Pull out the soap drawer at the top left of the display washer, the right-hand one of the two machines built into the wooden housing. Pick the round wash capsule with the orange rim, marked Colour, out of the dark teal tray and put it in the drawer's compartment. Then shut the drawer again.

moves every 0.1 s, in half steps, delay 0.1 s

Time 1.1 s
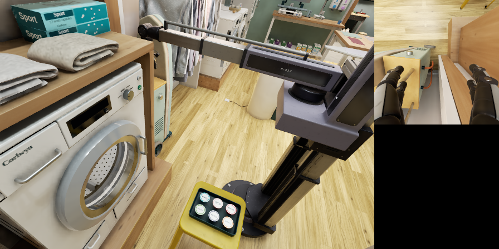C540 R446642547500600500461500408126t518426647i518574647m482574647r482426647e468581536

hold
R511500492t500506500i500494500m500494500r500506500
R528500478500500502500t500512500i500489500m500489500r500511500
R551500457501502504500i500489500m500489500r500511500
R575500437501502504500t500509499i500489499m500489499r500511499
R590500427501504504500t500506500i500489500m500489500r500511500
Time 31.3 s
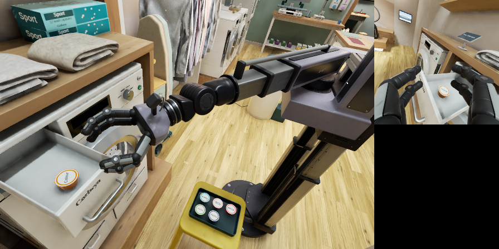C540 R462576316420519443441464572059t518462647i518537646m482538647r482462646e532565364

R523504495512514504500
R523504495512514504500
R528510490516518502500
R535516485522522501500
R533524481529524498500
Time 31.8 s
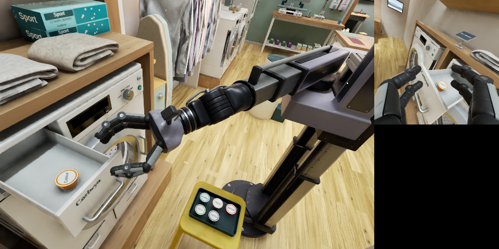C540 R468579314413522457452454574059t518462647i518537646m482538647r482462646e543565355

R526532478531524493500
R514542474530522487500
R507550471529518482500
R497556469528514476500
R489558468526510474500
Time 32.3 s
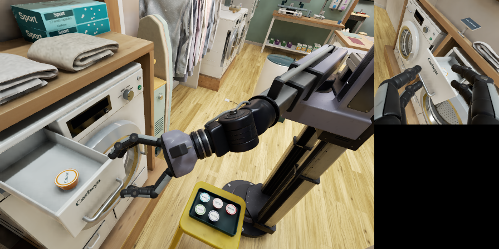C540 R473587309409536479460440569059t518462647i518537646m482538647r482462646e546565340

R485556467525508471500
R487556468523508471500
R490544474518506474500
R493530483511504481500
R495516491506502489500
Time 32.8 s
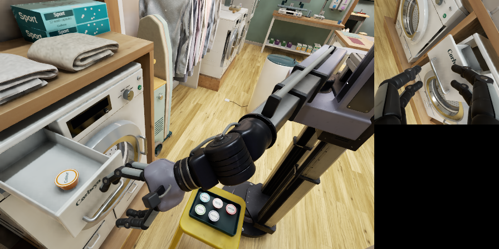C540 R470601302419558495451436560059t518462647i518537646m482538647r482462646e537565323

hold
hold
hold
R487500506
R472500512
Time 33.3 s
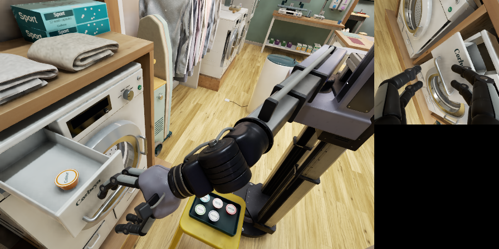C540 R470603301422562498448437558059t518462647i518537646m482538647r482462646e535565321

R459500518
R450500521
R439498525
R426500531
R416500535i500502501m500502500
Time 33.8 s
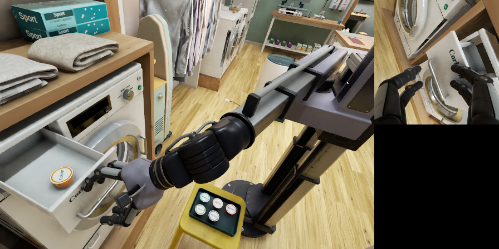C540 R458603306422562498448437558058t518462647i518536646m482536646r482462646e522565325

R409500539m500503500
R409500539i500503501
R409500539
R415500537m500503500
R418500536i500503500
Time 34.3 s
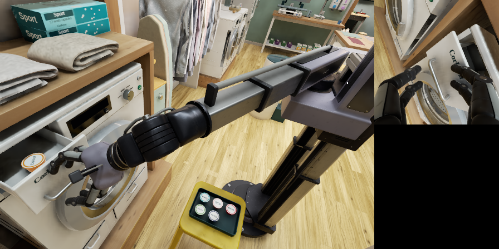C540 R435603316422562498448437558058t518462647i518537647m482537646r482462646e501565333

R433500530i500504500m500503501
R446500524m500503501
R463498517
R472498512m500503500
R478500509i500503500
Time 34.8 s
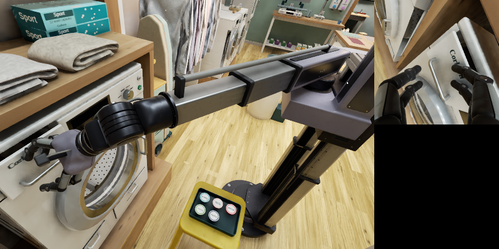C540 R421603322422562498448437558060t518462647i518538647m482538647r482462646e489565338

R480500509
R487500504i500500499m500501500
R493500503i500500501m500500501
Ri500501500m500501500
Ri500502501
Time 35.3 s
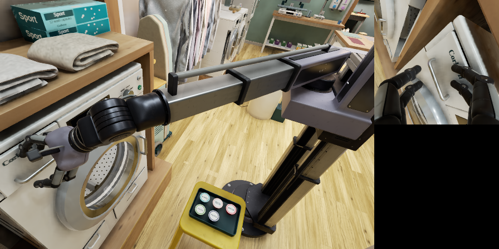C540 R418603323422562498448437558058t518462647i518537646m482536647r482462646e487565338

R498502500m500503500
R515502492
R535502483i500503500
R565502472i500501500m500501500
R587500463t500497500i500502500m500502500r500497500
R595500460t500492500i500507500m500507500r500492500
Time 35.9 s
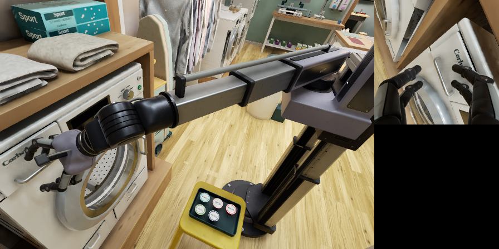C540 R425603320422562498448437558061t518462647i518539647m482539647r482462646e493565336

R591500460t500486500i500513500m500513500r500486500
R572502469t500488500i500512500m500512500r500487500
R550502479
R524502490m500504500
Rr500499500
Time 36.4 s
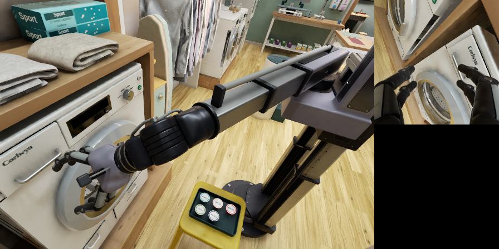C540 R445603312422562498448437558087t518448647i518551647m482551647r482448647e512565329

R500500500i500501500
hold
R500500500
hold
hold
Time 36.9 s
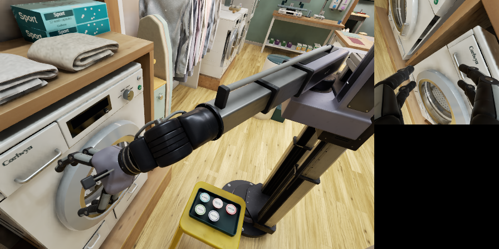C540 R446603311422562498448437558089t518447647i518552647m482553647r482447647e513565329

hold
hold
hold
hold
hold
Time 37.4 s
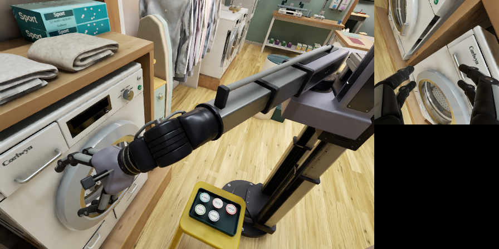C540 R446603311422562498448437558089t518447647i518553647m482553647r482447647e513565329

done
